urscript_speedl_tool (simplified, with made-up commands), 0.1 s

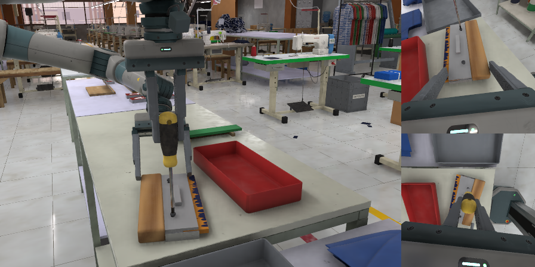R -63 198 605, 0 100 0, -97 0 -25, 31. L -96 353 779, 10 64 -76, -99 1 -13, 111. Base. Camera 389, -1 31 95, 100 2 0

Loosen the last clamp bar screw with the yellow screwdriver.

right: speedl(in_tool([0.000, -0.001, 0.000, -0.07, -0.03, -2.13]), a=5)
right: rq_move(255)
left: speedl(in_tool([0.000, 0.000, 0.000, 0.00, 0.00, 0.00]), a=5)
left: rq_move(42)
set_base([0.000, 0.000, 0.00])
